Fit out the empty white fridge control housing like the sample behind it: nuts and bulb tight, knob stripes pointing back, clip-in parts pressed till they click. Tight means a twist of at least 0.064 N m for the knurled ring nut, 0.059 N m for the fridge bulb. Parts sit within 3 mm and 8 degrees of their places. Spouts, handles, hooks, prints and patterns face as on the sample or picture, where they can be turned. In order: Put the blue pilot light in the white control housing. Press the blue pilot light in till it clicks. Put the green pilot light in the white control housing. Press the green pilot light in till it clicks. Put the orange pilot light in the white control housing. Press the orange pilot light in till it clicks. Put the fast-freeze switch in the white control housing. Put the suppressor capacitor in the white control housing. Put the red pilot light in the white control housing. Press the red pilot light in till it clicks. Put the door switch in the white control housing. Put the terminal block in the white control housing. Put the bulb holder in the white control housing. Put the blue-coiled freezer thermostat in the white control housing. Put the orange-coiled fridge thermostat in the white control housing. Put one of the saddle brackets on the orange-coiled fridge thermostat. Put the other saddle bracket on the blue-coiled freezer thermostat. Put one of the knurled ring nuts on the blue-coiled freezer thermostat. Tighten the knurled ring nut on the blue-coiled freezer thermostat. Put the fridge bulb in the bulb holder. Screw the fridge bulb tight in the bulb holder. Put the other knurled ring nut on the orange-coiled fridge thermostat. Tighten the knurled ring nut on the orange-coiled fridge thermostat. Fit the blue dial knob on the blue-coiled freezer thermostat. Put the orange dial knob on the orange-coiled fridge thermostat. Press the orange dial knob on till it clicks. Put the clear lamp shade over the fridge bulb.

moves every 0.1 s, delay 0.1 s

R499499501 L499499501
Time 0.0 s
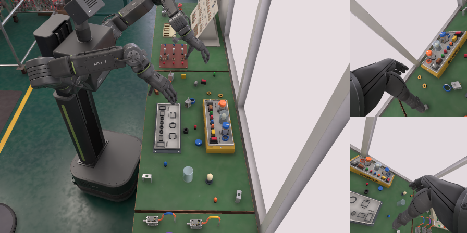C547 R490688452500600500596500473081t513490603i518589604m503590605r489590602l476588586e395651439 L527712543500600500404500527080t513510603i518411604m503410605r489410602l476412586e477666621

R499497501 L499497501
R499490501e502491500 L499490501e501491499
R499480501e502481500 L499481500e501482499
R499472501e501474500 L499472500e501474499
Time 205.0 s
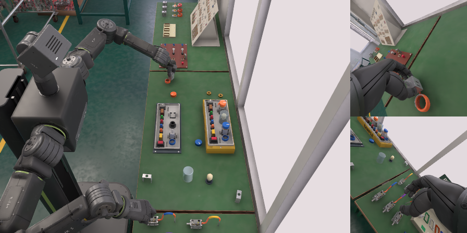C547 R477724352500600500597500525028t512519604i520559606m505560605r492534555l482533550e389699314 L496760576499600500459500409024t512479604i520444606m505441605r492466551l483467547e416691569

L499487500t502485496m500506498r500500498l500500498
L499494499t503482495i498511497m500507498r500500498
Lt503480494m500508497r500499498l500499498
Lt503479493i498512496
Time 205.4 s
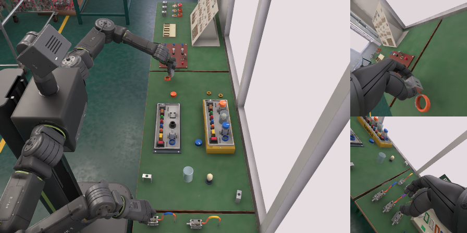C547 R477724351500600500597500525028t512519604i520559606m505560605r492534555l482533550e389699314 L496756576499600500459500409024t512480604i521444605m505442605r492466549l482467545e415691570

Lt503477493i498514496m500510497
Lr500499499l500499499
hold
hold
L499499499
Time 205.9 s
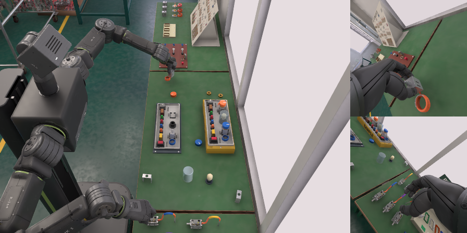C547 R477724352500600500597500525028t512519604i520559606m505560605r492534555l482533550e389699314 L496756576499600500459500409023t512480604i521445606m505443605r492465547l482466543e414691570

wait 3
L499492491500509500500
L500486480500519500500
L500484467500530500500
L500488458500538499500
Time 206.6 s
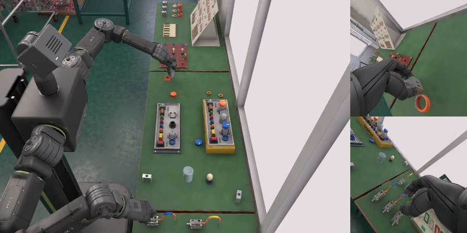C547 R477724352500600500597500525028t512519604i520559606m505560605r492534555l482533550e389699314 L496754573499600500450500413023t512480604i521445606m505443605r492465547l482466543e413691570

L500493455500542499500
L501497456500544500500
L501498458500544500500
L501499459499545500500t504477493i497514495r499499499l500499500
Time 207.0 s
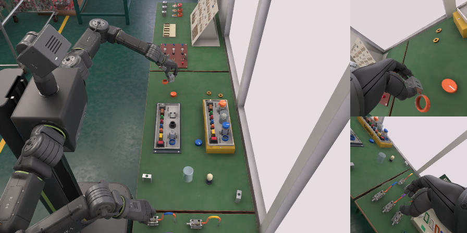C547 R477724351500600500597500525028t512519604i520559606m505560605r492534555l482533550e389699314 L497751558500600501416500446023t512480604i521445606m505443605r492465547l482466543e407692571

L500499461499545500500
L500499462499545500500
L500499463499544499500
L501499463499544499500
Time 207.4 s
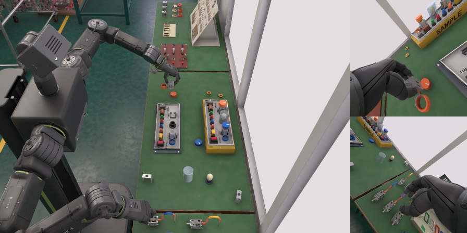C547 R477724351500600500597500525028t512519604i520559606m505560605r492534555l482533550e389699314 L497751544499600501400499499023t512480604i520445606m504443605r491464547l482465543e406693571

Re500500499 L501499463499544500500e519493497
L501499462499545500500e524490494
L501499461499545500500
L501499460499544500500
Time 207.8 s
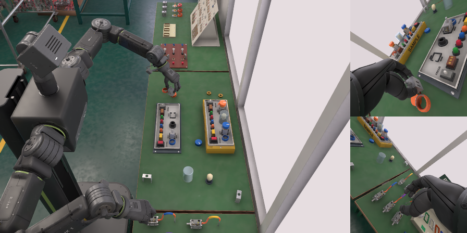C547 R477724352500600500597500525028t512519604i520559606m505560605r492534555l482533550e389699314 L498751531500600501414499551023t512480604i520445606m504443605r491464547l482465543e412691570

L501500458499544500500
L501502456499544500500
L501506455499543500500e546498480
L501510456499539500500e544499478
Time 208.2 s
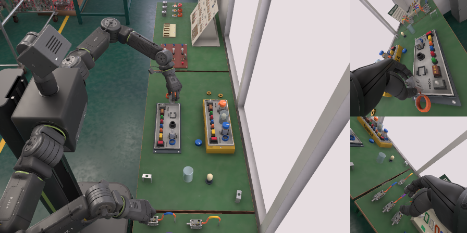C547 R477724351500600500597500525028t512519604i520559606m505560605r492534555l482533550e389699314 L498752516500600501453499588023t512480604i520445606m504443605r491464547l482465543e425689567

L500514467499530500500
L499516480499519500500
L499512492500510500500
L499506498
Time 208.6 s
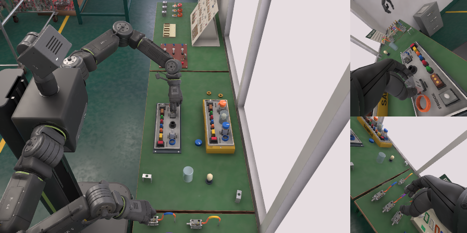C547 R477724351500600500597500525028t512519604i520559606m505560605r492534555l482533550e389699314 L499756503499600500491500600023t512480604i520445606m504443605r491464547l482465543e438689560

L499501500500501499500
hold
hold
L500500500500497500500
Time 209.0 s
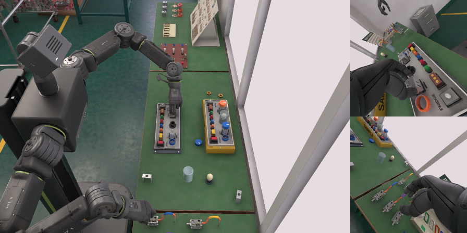C547 R477724351500600500597500525028t512519604i520559606m505560605r492534555l482533550e389699314 L499758503500600500495500600023t512480604i520445606m504443605r491464547l482465543e439690559

L501501500500495500500
L501503500
L500505500
L499506500
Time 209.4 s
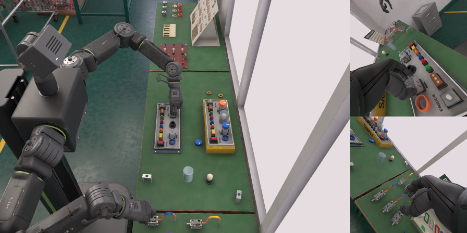C547 R477724351500600500597500525028t512519604i520559606m505560605r492534555l482533550e389699314 L500759503500600500491500600023t512480604i520445606m504443605r491464547l482465543e439690559

L499506500
hold
hold
hold
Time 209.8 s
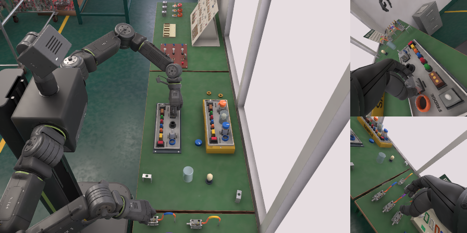C547 R477724351500600500597500525028t512519604i520559606m505560605r492534555l482533550e389699314 L500761502500600500490500600023t512480604i520445605m504443605r491464547l482465543e439691559

hold
Lt501488497i499507498m501504498
L499499500t500499500i500500501m500500501
Lt500501500i500499500m500499500
Lt500501500i500498500m500498500
L499499501t500501500m500498500
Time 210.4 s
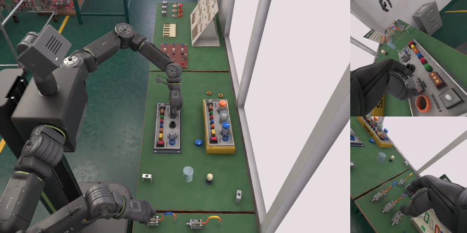C547 R477724351500600500597500525028t512519604i520559606m505560605r492534555l482533550e389699314 L500760502500600500490500600027t512482605i521444606m505442605r491464547l482465543e439691559

L499496501t500502500i500497500m500497500
L499485500t500505499i500493499m500493500r500501503l500501503
L499471500500498500500t500503500i499494500m500494500
L498455501500491500500m500497500r500502506l501502505e487480507
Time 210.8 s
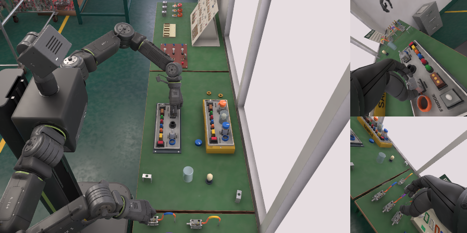C547 R477724351500600500597500525028t512519604i520559606m505560605r492534555l482533550e389699314 L500758502500600500490500600034t512485604i521439605m505437605r491465548l482465544e439691559

L497444504500483500500l500501502
L492439509500473500500r500500503l501502503
L487439515500465501500t501499500m501501500r500500502
L480445524500460500500l501501502
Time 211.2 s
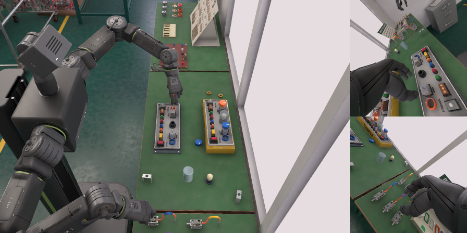C547 R477724351500600500597500525028t512519604i520559606m505560605r492534555l482533550e389699314 L498738504500600500467500594037t512486605i520436606m505436605r491466553l482467548e432684563

L475452532500457500500r500500502
L469463540499456500500
L465473546499457501500r500500501l500499501
L463485548500460501500
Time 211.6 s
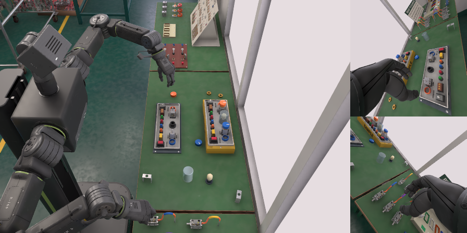C547 R477724351500600500597500525028t512519604i520559606m505560605r492534555l482533550e389699314 L489722516501600500424501565036t513485605i520436606m506436605r491466555l482468549e412685570

L465495545500465501500
L473506534500474501500e463530499
L483514522500483501500
L491513511501491501500
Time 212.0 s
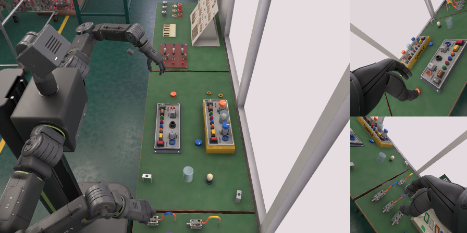C547 R476724351500600500597500525028t512519604i520559606m505560605r492534555l482533550e389699314 L478721530501600499405501531036t513485605i520436606m506436605r491466555l482467550e394697572

hold
hold
hold
L499500500
hold
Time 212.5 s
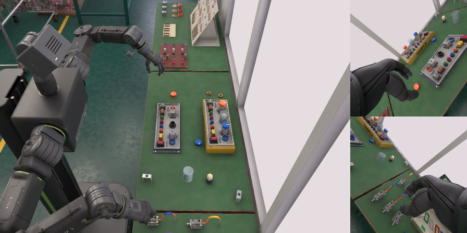C547 R477724351500600500597500525028t512519604i520559606m505560605r492534555l482533550e389699314 L477723532500600500403500525036t513485605i520436606m506436605r491466555l482467550e390700571

hold
hold
L499500501
hold
hold
L499500500
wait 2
B503502500
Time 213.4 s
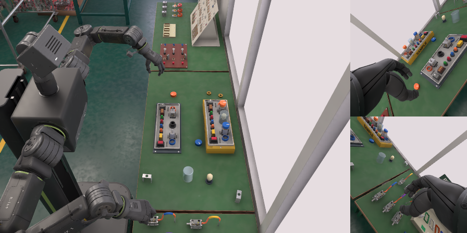C547 R477724351500600500597500525028t512519604i520559606m505560605r492534555l482533550e389699314 L477724532500600500403500525036t513485605i520436606m506436605r491466555l482467550e390700571

B511508500
B522517500
B533525500
B542531500
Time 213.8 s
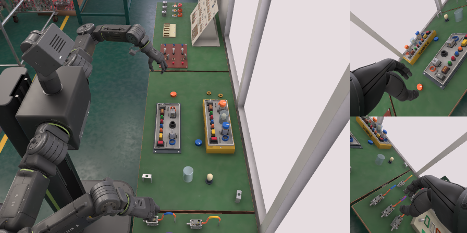C547 R482724355500600501597500525028t512519604i520559606m505560605r492534555l482533550e394699317 L482723536501600501403500526036t513485605i520436606m506436605r491466555l482467550e395700575

B547535501
B548536501
B546535500
B540531500
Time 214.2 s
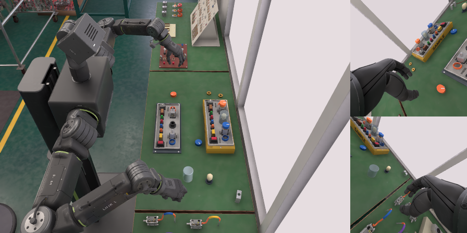C547 R504724372499600500597500525028t512519604i520559606m505560605r492534555l482533550e413699332 L504724553500600500403500525036t513485605i520436606m506436605r491466555l482467550e414700589

B532524500
B522516500
B511508500
hold
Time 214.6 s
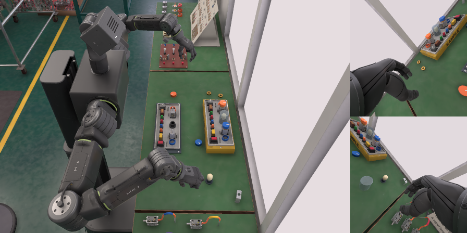C547 R516724382499600500597501525028t512519604i520559606m505560605r492534555l482533550e427699343 L516724563500600500403500525036t513485605i520436606m506436605r491466555l482467550e428700600

hold
hold
hold
hold
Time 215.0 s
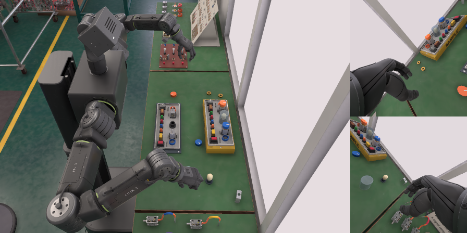C547 R515724381500600501597500525028t512519604i520559606m505560605r492534555l482533550e428699343 L515723562500600500403500525036t513485605i520436606m506436605r491466555l482467550e429700601

hold
hold
hold
R505491501500497500500t500496500i500505500m500505500
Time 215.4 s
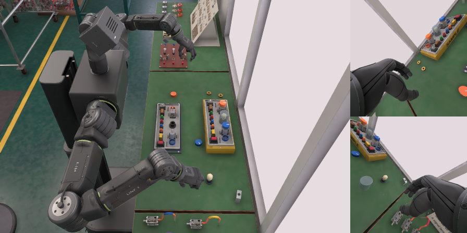C547 R516724381500600500597500525028t512519604i520559606m505560605r492534555l482533550e428699343 L516724562500600500403500525036t513485605i520436606m506436605r491466555l482467550e429700601

R515483503500493500500t500490500i500511500m500510500
R531484507500487500500t500490500m500510500
R545491510500482500500
R554500511500477499500
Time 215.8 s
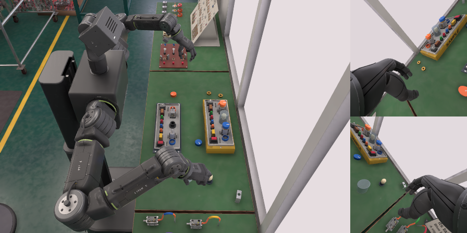C547 R523719383499600500594501535046t512510604i520569606m505569605r492534555l482533550e435695342 L516724562500600500403500525036t513485605i520436606m506436605r491466555l482467550e429700601

R557505512500474499500
R557511512500473499500
R555516512500472499500
R552524511500472498500e560488523
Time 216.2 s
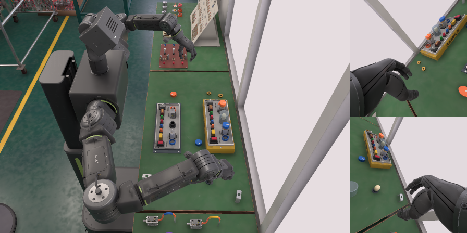C547 R543722387498600500578501563049t512508604i520570606m505570605r492534555l482533550e455685345 L516724562500600500403500525036t513485605i520436606m506436605r491466555l482467550e429700601

R549531510500471498500
R542539508500472498500
R534546507500474499500
R524551505500477499500
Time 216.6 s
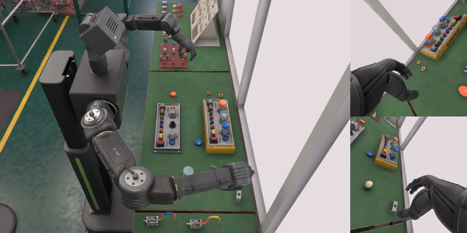C547 R560733390499600500551500586049t512508604i520570606m505570605r492534555l482533550e476683354 L516724562500600500403500525036t513485605i520436606m506436605r491466555l482467550e429700601

R516551504500480499500
R508544502500484499500
R503534501500489499500e515516515
R500520500
